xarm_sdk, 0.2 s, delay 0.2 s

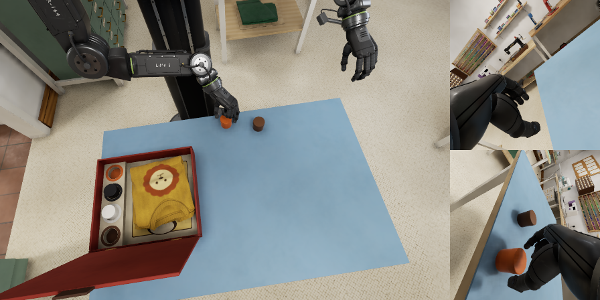R 241 142 843, 39 -17 -91, 40 92 0, 36, tips 12 6 104, 13 72 105, 5 37 62, -8 34 55, -18 33 50. L 237 509 1003, 25 6 -97, -95 -19 -26, 40, tips 12 -13 104, 18 -66 105, 3 -66 105, -10 -66 102, -23 -68 92. Base. Camera 666 118 1529, -40 1 -91, 11 99 -4
right.set_servo_cartesian([241.3, 142.2, 843.2, -179.9, 25.1, 156.4])
right.set_gripper_position(377)
right.move_thumb(12.2, 6.3, 104.3)
right.move_index(12.8, 72.5, 105.5)
right.move_middle(5.2, 36.8, 62.4)
right.move_ring(-8.3, 33.7, 55.4)
right.move_little(-18.3, 32.9, 49.6)
left.set_servo_cartesian([236.8, 509.1, 1002.7, -165.2, 0.4, -78.3])
left.set_gripper_position(424)
left.move_thumb(12.5, -13.0, 104.5)
left.move_index(17.6, -65.7, 105.2)
left.move_middle(3.3, -66.0, 105.4)
left.move_ring(-10.4, -65.9, 102.1)
left.move_little(-23.3, -67.6, 91.9)
base.move(0.0, 0.0, 0.0)

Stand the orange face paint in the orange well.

right.set_servo_cartesian([240.8, 142.3, 835.2, -180.0, 25.0, 156.5])
right.set_gripper_position(380)
right.move_thumb(12.3, 6.4, 104.3)
right.move_index(12.8, 72.2, 105.5)
right.move_middle(5.2, 36.8, 62.5)
right.move_little(-18.1, 32.9, 49.7)
left.set_servo_cartesian([237.0, 509.1, 1002.6, -165.1, 0.4, -78.3])
left.set_gripper_position(423)
left.move_thumb(12.3, -12.3, 104.6)
left.move_index(17.6, -66.0, 105.4)
left.move_middle(2.9, -66.6, 105.1)
left.move_ring(-10.8, -66.0, 102.5)
left.move_little(-23.4, -67.6, 92.4)
